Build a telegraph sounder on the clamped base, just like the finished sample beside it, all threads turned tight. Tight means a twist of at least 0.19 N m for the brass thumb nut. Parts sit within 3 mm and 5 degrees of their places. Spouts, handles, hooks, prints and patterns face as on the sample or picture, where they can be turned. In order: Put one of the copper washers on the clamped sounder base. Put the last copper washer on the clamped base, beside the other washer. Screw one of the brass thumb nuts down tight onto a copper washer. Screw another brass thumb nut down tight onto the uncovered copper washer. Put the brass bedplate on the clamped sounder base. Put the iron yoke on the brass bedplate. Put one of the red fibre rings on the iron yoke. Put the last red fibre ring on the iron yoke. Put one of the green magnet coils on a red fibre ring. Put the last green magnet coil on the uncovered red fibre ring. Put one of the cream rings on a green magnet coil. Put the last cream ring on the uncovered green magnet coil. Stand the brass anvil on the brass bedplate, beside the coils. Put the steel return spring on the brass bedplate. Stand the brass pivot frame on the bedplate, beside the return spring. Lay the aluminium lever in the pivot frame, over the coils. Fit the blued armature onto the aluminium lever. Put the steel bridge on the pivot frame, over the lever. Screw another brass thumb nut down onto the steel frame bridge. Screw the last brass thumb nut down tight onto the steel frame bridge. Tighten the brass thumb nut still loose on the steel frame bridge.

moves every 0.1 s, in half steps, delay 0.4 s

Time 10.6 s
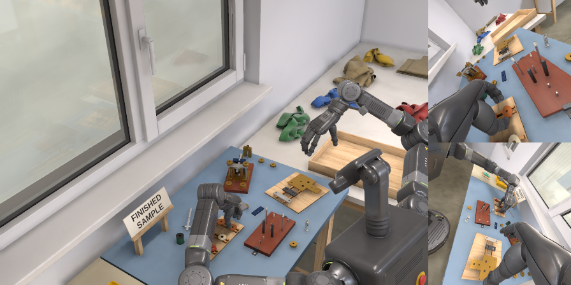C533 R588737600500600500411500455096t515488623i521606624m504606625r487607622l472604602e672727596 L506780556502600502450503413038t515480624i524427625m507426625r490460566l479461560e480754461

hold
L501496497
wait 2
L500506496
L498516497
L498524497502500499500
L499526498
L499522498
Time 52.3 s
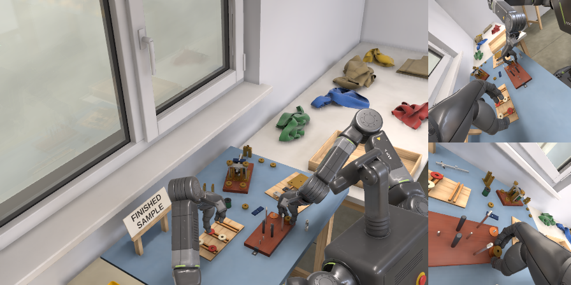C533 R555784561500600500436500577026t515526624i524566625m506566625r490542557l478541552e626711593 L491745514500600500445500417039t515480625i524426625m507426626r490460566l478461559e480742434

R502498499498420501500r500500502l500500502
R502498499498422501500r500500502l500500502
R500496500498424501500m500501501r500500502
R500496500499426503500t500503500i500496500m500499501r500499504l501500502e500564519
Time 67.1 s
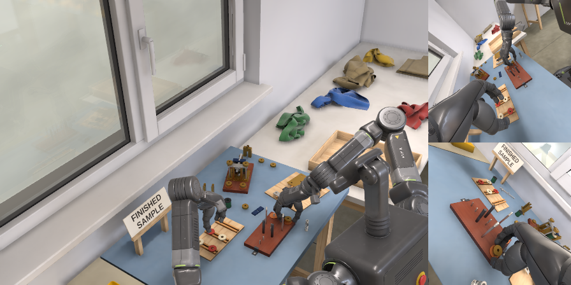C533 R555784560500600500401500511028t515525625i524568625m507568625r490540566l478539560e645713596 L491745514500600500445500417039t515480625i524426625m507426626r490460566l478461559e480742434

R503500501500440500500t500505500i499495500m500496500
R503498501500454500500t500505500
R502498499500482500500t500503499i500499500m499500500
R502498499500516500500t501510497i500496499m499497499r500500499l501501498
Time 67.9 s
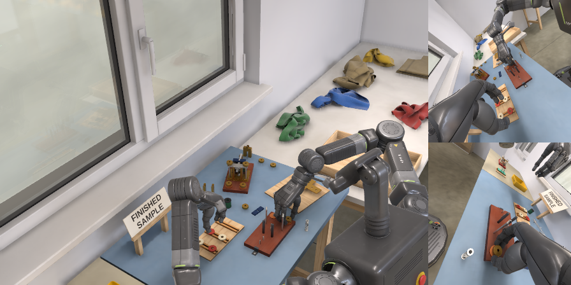C533 R555784561500600499414500449020t515530624i524565625m506565625r490540566l479539559e647728602 L491745514500600500445500417039t515480625i524426625m507426626r490460566l478461559e480742434

R502498499500582500500i499493498m499495498r500500497l500500498
R500496500501586502500t502515496i499492498m499494498r500500497l500500498
R500496500500594500500t502518494i499491497m500493497r500500497l500501498
R500496500500604500500l500501498e404458471
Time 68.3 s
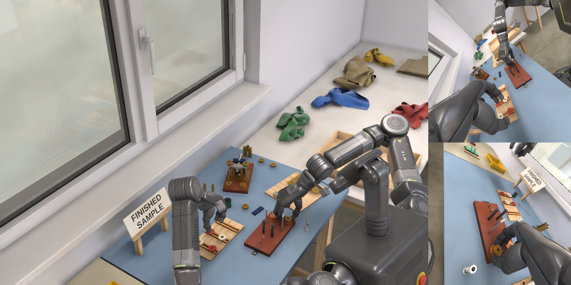C533 R555784561500600500400500496018t515531624i524564625m506564624r491540562l479540556e647720599 L491745514500600500445500417039t515480625i524426625m507426626r490460566l478461559e480742434

R500496500501612502500t502519494i498491498m500493498r499501498l500501498
R500496500501616502500l500501498e383462451
R499496503500616500500t503518494i499492498r500501499
R501496502502614499500t503515495i499494498m500495498r500501499e401480447
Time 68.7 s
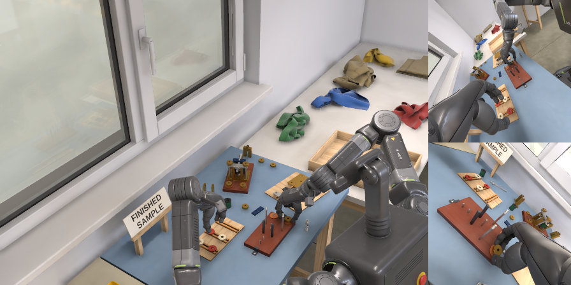C533 R555784560500600499419500558017t515531624i524563624m506563624r491540558l479541553e634713596 L491745514500600500445500417039t515480625i524426625m507426626r490460566l478461559e480742434

R501496502502592499500t501507498i500498499m500498499
R501496502502562499500t500501500i500501500m500501500r500499501l500500501
R503498501499520498500t501500500i500502500m500501500r500499501
R503498501497484499500t502500500i500503500m500502500
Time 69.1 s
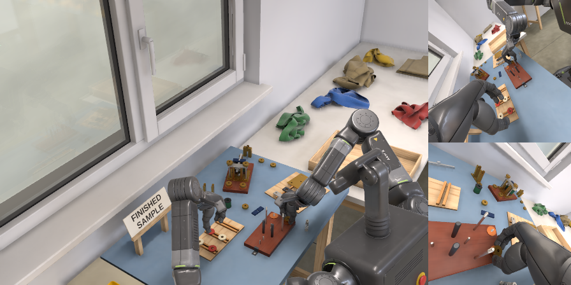C533 R555784560499600500487500599017t514530624i524562625m506562624r490541557l478542552e612708586 L490745514500600500445500417039t515480625i524426625m507426626r490460566l478461559e480742434

R503498501497442499500t502499499i500503500m500503499
R503498501497408499500m500502500e571504537
R504498500500390500500
R504498500500384500500e610526551
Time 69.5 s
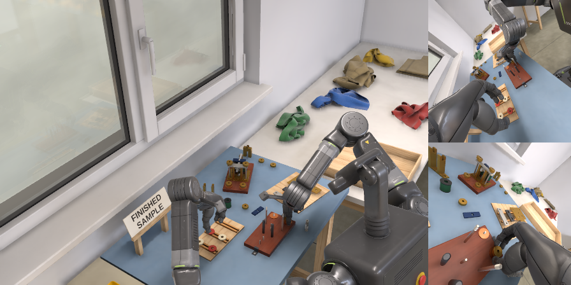C533 R554784561499600501501500600022t514527624i524565625m506564625r490540558l478542552e608708584 L491745514500600500445500417039t515480625i524426625m507426626r490460566l478461559e480742434

R504500500500386500500
R504500500498390501500e611546539
R504500500498398501500e595534523
R502498499498410501500t500499500m500501500r500500502l500500501
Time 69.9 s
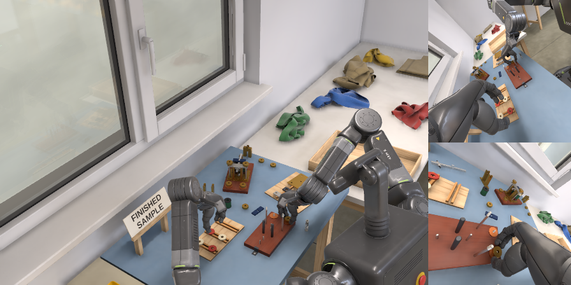C533 R554784561500600500438500579025t515527624i524566625m506566625r490540558l478542552e625710593 L491745514500600500445500417039t515480625i524426625m507426626r490460566l478461559e480742434

R502498499498418501500t500499501i500501501r500500504l501497503e549520508
R502498499498422501500m500502501r500499504l501498504
R500498500498424501500i500501500r500500505l500499502e513542513
R500498500498426501500t500501500i500498499m500500501r500500505l500500504e502572522
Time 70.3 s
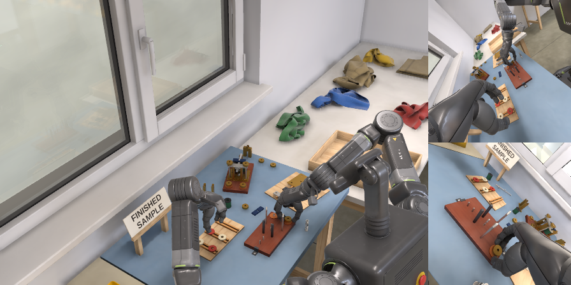C533 R555784561500600500401500517025t515527623i524567625m506566625r490540558l478542553e644717598 L491745514500600500445500417039t515480625i524426625m507426626r490460566l478461559e480742434

R501498502498436501500t500503500i500497500m500498500
R503498501501450502500t501509498i499495499m500496498r500500501l501500502
R503498498501480502500t500503500i500499500m500496500l501500501
R503498498500512500500t500505499i500498499m500497499
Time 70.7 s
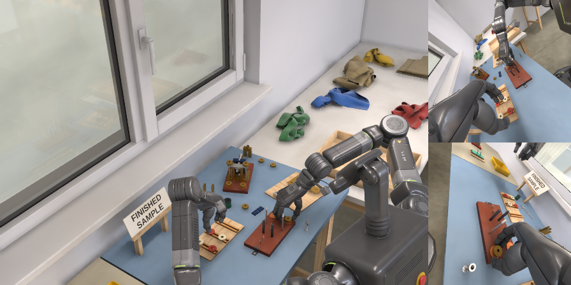C533 R554784560500600499407500463027t515526624i524567625m506568626r490540564l478539557e648726601 L491745514500600500445500417039t515480625i524426625m507426626r490460566l478461559e480742434

R502498499500542500500t501514496i499494498m500494498r500501498l500500498e512468493
R502498499502562499500t503522492i498489497m500491496r500500497
R502498499502572499500t503520493i499491497r500500497l500500497
R502498499500576500500t503518494i499490498r500500497e487446482
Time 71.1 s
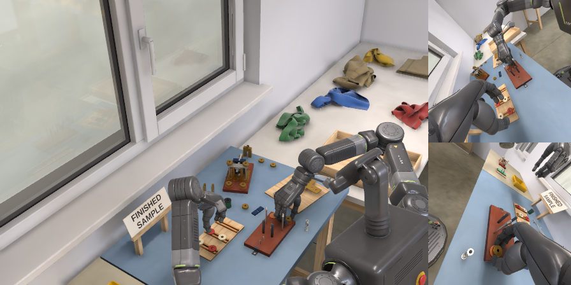C533 R555784561500600499414499449020t515529624i524565625m506564625r490540566l479539559e647731602 L491745514500600500445500417039t515480625i524426625m507426626r490460566l478461559e480742434

R502498499500578500500t503517495i499491498r500500497l501501498
R502498499501578502500t503518494r500500497l501501498
R500498500501586502500t503517495m499492497r500500497l500501498e439462483
R500498500500598500500t503515496i498493498m499493498l500500498
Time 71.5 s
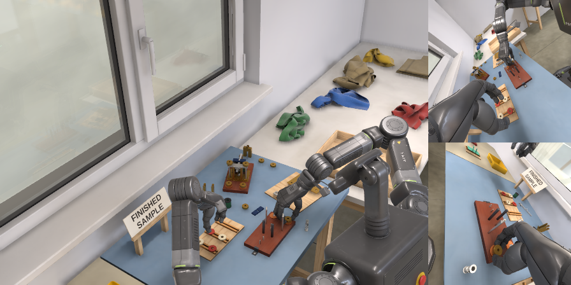C533 R555784561500600499400500494017t514532623i524563625m507563624r490540562l479539556e647720599 L491745514500600500445500417039t515480625i524426625m507426626r490460566l478461559e480742434

R500498500500610500500t502512496i498494498m499495498r500501498l500500498e391454462
R500498500500616500500t502512497m500496499l500501498
R501496502500616500500t502511497i499496499m500497499r499501498e388468445
R501498502500616500500t502511497m500498499r499501499l500501499
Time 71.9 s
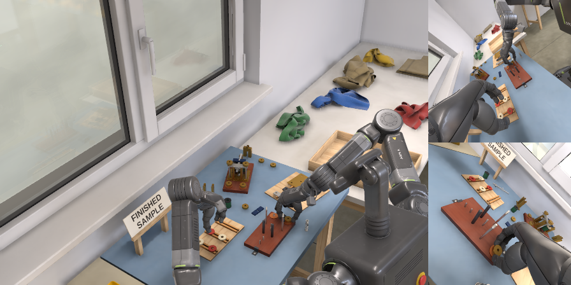C533 R555784561500600500415500553017t515531624i524563625m506562624r491540559l479541553e635712595 L491745514500600500445500417039t515480625i524426625m507426626r490460566l478461559e480742434

R503498501502600499500t501506499i500498500m500499500
R503498501502570499500t500501500i500501500m500500499r501500501l500499501e448498471
R503498501499540498500t501500500m500501500
Rt501499500i500502500m500502500
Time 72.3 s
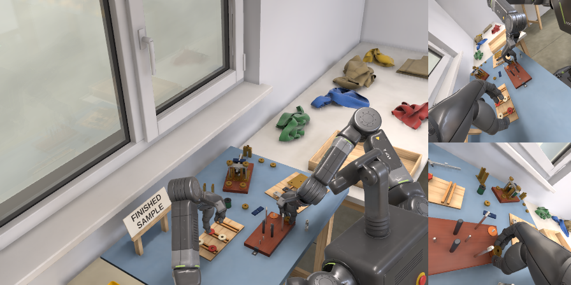C533 R555784560499600500482500598018t514529624i523563625m506562625r490541557l478542552e613706585 L490745514500600500445500417039t515480625i524426625m507426626r490460566l478461559e480742434

Rt502499500i500503500m500502500
R502498499500502500500t501499500m500502500
R502498499t501499499i500501500
Rm500501500
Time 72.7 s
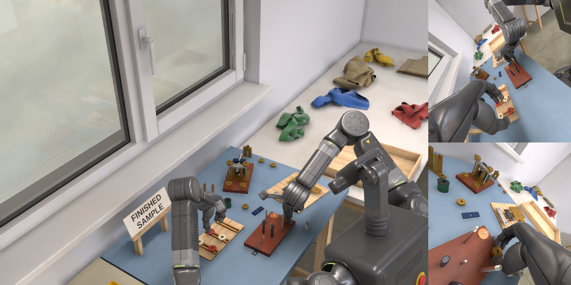C533 R555784561500600501516499599022t513527625i523564625m506564625r491541558l478541552e606706581 L491745514500600500445500417039t515480625i524426625m507426626r490460566l478461559e480742434

hold
Rm500501500r500499502l501500501
Ri500501500m500502500r499500503l500500503
Rr499499503l500499503
